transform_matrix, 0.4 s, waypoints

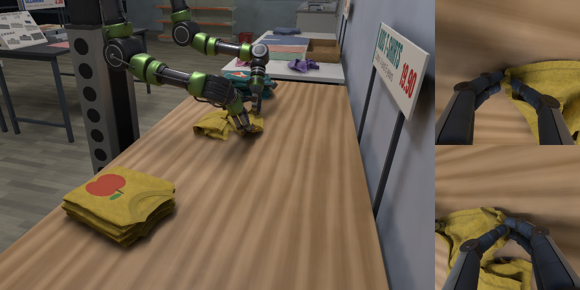R 534 -135 47, 37 33 -87, 15 -94 -30, 0, tips 0 -8 145, 12 3 147, -12 4 146. L 516 105 17, 2 -6 -100, 6 -100 7, 14, tips 0 14 145, 12 -15 146, -12 -18 146. Base. Camera 736 -1169 504, -26 85 -45, 96 29 0
right matrix: 0.918 0.146 0.368 0.534 0.015 -0.942 0.335 -0.135 0.396 -0.302 -0.867 0.047; gripper: 0.000; thumb: 0.000 -0.008 0.145; index: 0.012 0.003 0.147; middle: -0.012 0.004 0.146
left matrix: 0.998 0.063 0.017 0.516 0.064 -0.996 -0.065 0.105 0.013 0.066 -0.998 0.017; gripper: 0.014; thumb: 0.000 0.014 0.145; index: 0.012 -0.015 0.146; middle: -0.012 -0.018 0.146
base: 0.000 0.000 0.000

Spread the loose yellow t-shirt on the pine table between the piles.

right matrix: 0.918 0.145 0.368 0.534 0.015 -0.942 0.335 -0.135 0.396 -0.302 -0.867 0.047; thumb: 0.000 0.025 0.123; index: 0.012 -0.023 0.131; middle: -0.012 -0.021 0.131
left matrix: 0.998 0.064 0.017 0.515 0.065 -0.996 -0.067 0.099 0.013 0.068 -0.998 0.015; gripper: 0.002; thumb: 0.000 0.008 0.145; index: 0.012 -0.009 0.146; middle: -0.012 -0.013 0.146
